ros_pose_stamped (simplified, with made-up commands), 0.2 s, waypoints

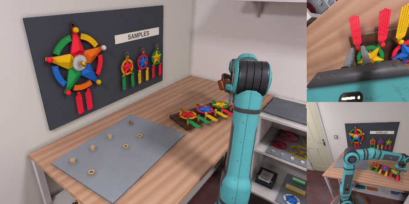R 154 -648 77, 0 0 -100, 55 84 0, 20. Camera 85 719 708, 36 -82 -44, -92 -39 -1
pose: {position: {x: 0.1544, y: -0.6482, z: 0.0771}, orientation: {x: 0.287, y: 0.958, z: 0.000, w: 0.001}}
gripper: {position: 0.0203}

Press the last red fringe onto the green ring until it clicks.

pose: {position: {x: 0.1549, y: -0.6479, z: 0.0775}, orientation: {x: 0.287, y: 0.958, z: -0.001, w: 0.004}}
gripper: {position: 0.0003}
